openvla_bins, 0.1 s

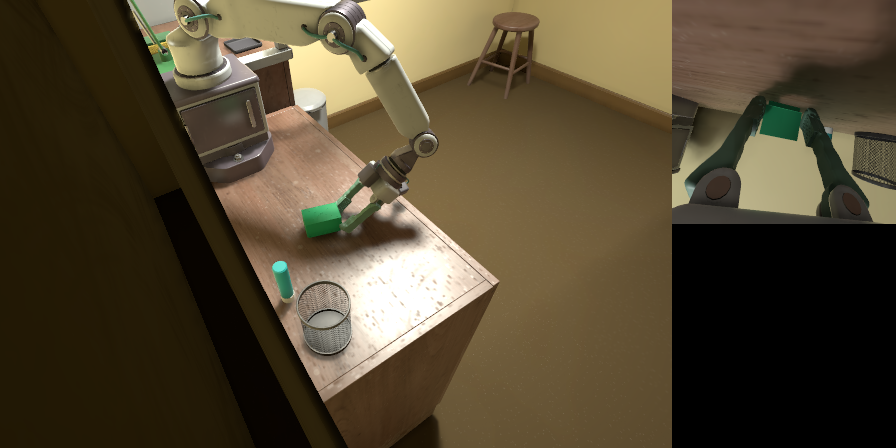R 18 -18 762, -68 63 38, 28 70 -66, 45. Camera 572, -6 -67 -74

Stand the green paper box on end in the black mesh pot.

127 124 118 110 143 134 107
